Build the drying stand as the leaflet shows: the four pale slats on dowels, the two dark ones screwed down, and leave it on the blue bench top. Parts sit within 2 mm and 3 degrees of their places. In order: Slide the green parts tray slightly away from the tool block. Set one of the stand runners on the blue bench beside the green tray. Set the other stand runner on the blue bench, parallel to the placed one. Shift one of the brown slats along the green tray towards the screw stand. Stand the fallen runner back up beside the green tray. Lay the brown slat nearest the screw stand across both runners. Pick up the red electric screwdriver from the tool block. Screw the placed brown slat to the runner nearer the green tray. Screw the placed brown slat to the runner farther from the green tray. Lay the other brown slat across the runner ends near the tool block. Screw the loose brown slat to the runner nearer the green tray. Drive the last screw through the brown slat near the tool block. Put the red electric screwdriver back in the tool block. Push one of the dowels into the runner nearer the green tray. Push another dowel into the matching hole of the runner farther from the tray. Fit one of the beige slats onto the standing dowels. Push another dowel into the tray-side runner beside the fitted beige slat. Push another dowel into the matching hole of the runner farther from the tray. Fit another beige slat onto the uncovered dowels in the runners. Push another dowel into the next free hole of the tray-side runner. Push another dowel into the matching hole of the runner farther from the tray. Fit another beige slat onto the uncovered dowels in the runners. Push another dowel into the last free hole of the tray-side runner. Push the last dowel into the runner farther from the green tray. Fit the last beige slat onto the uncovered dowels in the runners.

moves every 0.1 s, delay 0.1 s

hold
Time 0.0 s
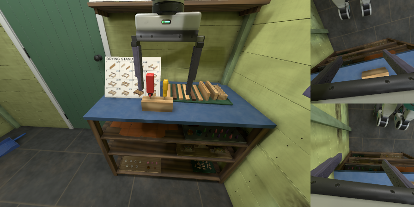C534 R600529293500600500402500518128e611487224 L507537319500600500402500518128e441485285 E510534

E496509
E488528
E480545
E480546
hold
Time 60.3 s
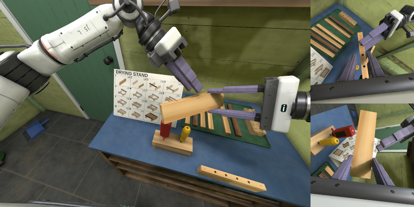C545 R547563314428543554483413547060e637537215 L533553315569570481528450418035e420532304 E505545

L503519490
L503517491
L502509494
hold
hold
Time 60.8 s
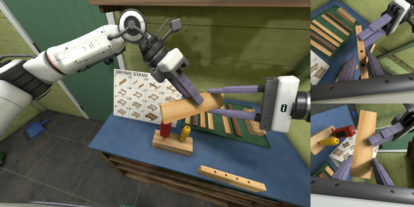C545 R547563314428543554483413547060e637537215 L534560311569570481528450418035e419537304 E505545

hold
L500500500501500500466
hold
hold
hold
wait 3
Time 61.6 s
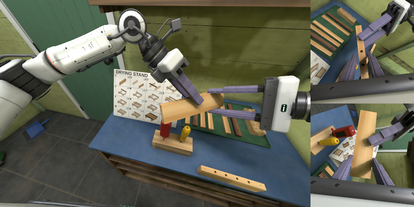C545 R547563314428543554483413547060e637537215 L534560311569570482528451418035e419536304 E505545

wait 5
R500500500500500500516
hold
hold
hold
hold
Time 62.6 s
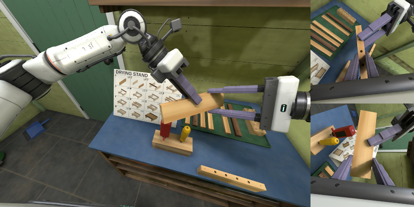C545 R547563314428544554483413547070e637537215 L534560311569570482528451418019e419536304 E505545

hold
hold
hold
R501498497
R503495491
R509489482
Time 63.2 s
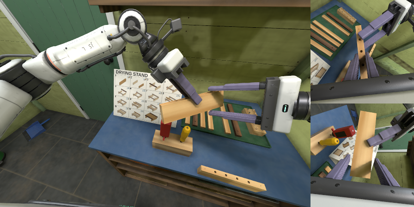C545 R547562312428543554483413547076e637534212 L534560311569570482528451418019e419536304 E505545

R517482472
R517482474
R509490487
hold
hold
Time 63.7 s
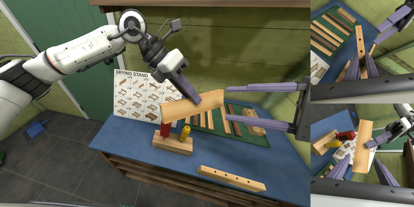C545 R553556303428543555483413547076e633522198 L534560311569570482529451418019e419536304 E505545

hold
R517500501500505500500
R536501503500511500500
R547501504500515500500
R550501504500516500500
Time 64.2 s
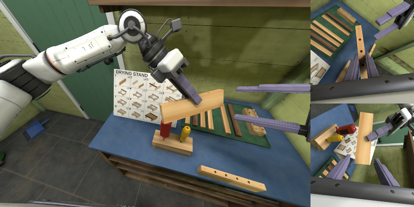C545 R564556304434543562489413549076e631520192 L534560311569570482528451418019e419536304 E505545

R551501504500516500500
R550501504500515499500
R547501503499514499500
R540501503499513500500
R523501502500508500500
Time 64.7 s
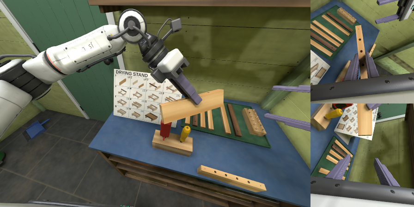C545 R592557306456544579504414550076e623516179 L534560311569570482528451418019e419536304 E505545

R507500500
hold
hold
R500500500 B500500499
B500500492
B500500478
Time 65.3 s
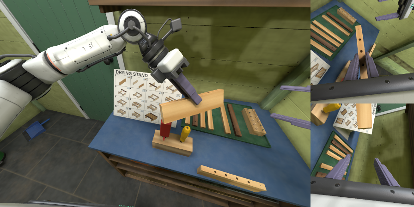C545 R594557306458544580505413550076e622516177 L534560311569570482528451418019e419536304 E505545

B500500462
R501500499 B500500448
R501500499 L501500499 B500500439
R501500499 B500500433
B500500431
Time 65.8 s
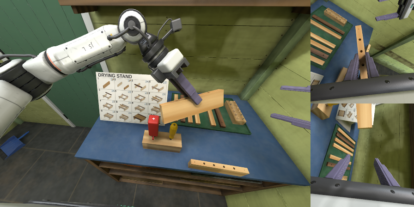C545 R594557306458544580505413550076e621516174 L534560311569570482528451418019e421536306 E505545

B500500432
B500500438
B500500448
B500500461
R499500501 B500500476
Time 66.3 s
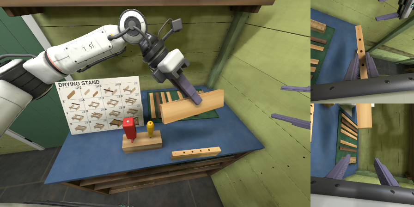C545 R594557306458543580505413550076e622516176 L534560311569570482529451418019e420536305 E505545

L499499501
R498500501
hold
L499500500
hold
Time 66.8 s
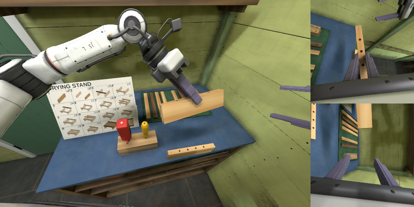C545 R594557306458544580505414550076e622516178 L534560311569570482528451418019e419536304 E505545

hold
L500494503502501501500
L500493507505502501500
L502511514507502502500
L503533521507503502500
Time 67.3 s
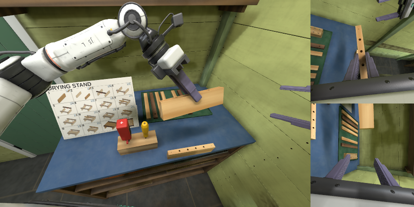C545 R594557306458544580505413550076e622516178 L534561314567573485527457414019e420535304 E505545

L503545525508503502500
L502547525509503503500
L502546524510503503500
L503546524509503502500
L502546524509503502500
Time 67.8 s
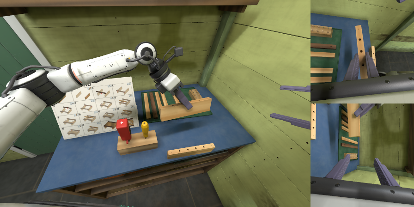C545 R594557306458544580505413550076e622516178 L536584326563577492524471407019e423543305 E505545

L502545524509503502500
L503545524510503502500
L503545525510503502500
L503546524509502502500
L502545522508502502500
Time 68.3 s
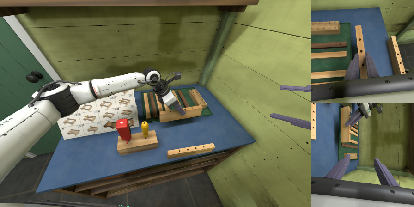C545 R594557306458544580505414550076e622516178 L538612341560580503518490402019e431556304 E505545

L502542517508502501500
L501536512507502501500
L500521506504501501500
hold
L500499500
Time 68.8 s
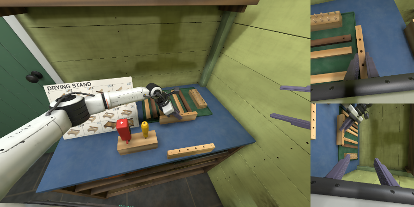C545 R594557306458544580505414550076e622516178 L538627347559580509515500401019e435562303 E505545

hold
L500500500
L500502500
L500505500
L499506500
L499505500
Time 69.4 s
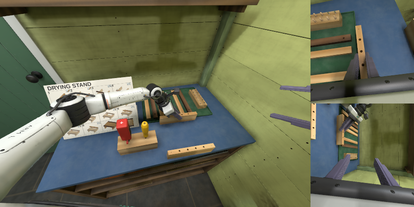C545 R594557306458544580505413550076e622516178 L538628347559581509515500401019e435563302 E505545

L499503501
L500502500
L500501500
hold
hold
L500501500500500500513
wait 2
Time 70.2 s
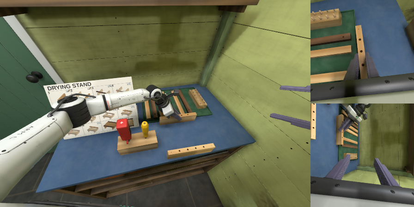C545 R594557306458544580505413550076e622516178 L538630347559581509515500401019e435564302 E505545

hold
hold
hold
L500497500
L500491500
L500485500
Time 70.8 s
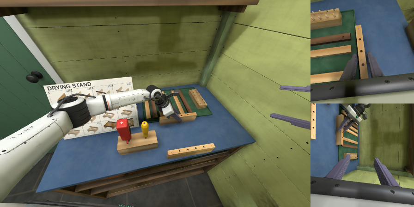C545 R594557306458544580505413550076e622516178 L538630347559581509515500401032e435564302 E505545

L500480500
L500483500
L500492500
hold
hold
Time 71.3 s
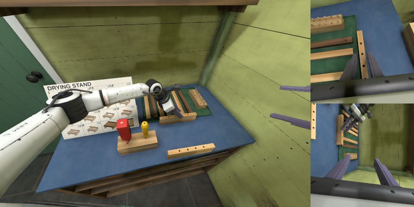C545 R594557306458544580505413550076e622516178 L538622347559581509515500401032e434560303 E505545

L501481500
L501462500
L500451500
L499449500
L499447501
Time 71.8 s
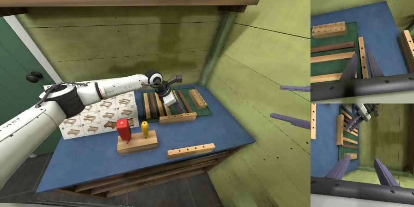C545 R594557306458544580505413550076e622516178 L538606347559580509515500401032e432550305 E505545

L500448500
L500448500e501472502
L500448499e502471502
L500448500e504471500
L500449500
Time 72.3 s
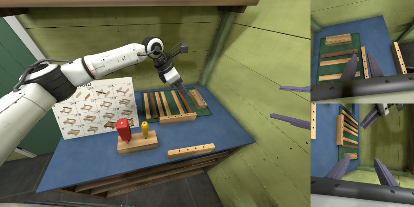C545 R594557306458544580505413550076e622516178 L538577347559580509515500401032e433535306 E505545

L500453500
L500460500
L501476500
hold
hold
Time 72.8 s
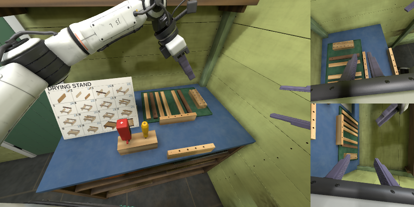C545 R594557306458544580505413550076e622516178 L538557347558581509515500401032e436526306 E505545

hold
hold
B500500501
B500500509
B500500522
R499500501 L498500501 B500500538
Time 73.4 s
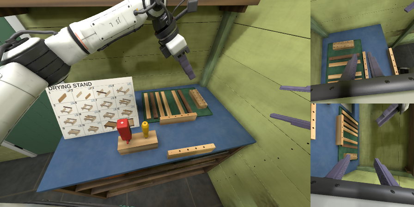C545 R594557306458544580505413550076e622516178 L538557347559581509515500401032e436526306 E505545

B500500551
R498500501 B500500561
L499500500 B500500567
B500500569
B500500567
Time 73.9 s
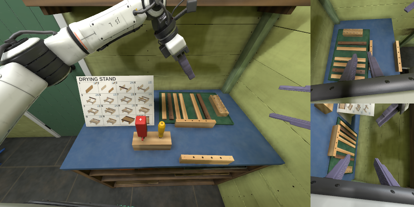C545 R594557306458544580505414550076e622516178 L537557347559581509515500401032e436526306 E505545

B500500561
B500500551
B500500537
R501500499 L501500499 B500500522
L502500499
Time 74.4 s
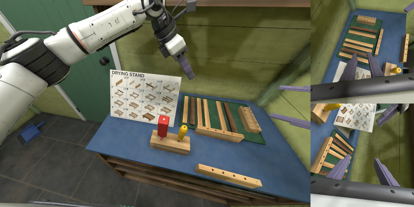C545 R594557306458544580505414550076e623516179 L537557347559580509515500401032e435526305 E505545

R502500499
hold
hold
hold
hold
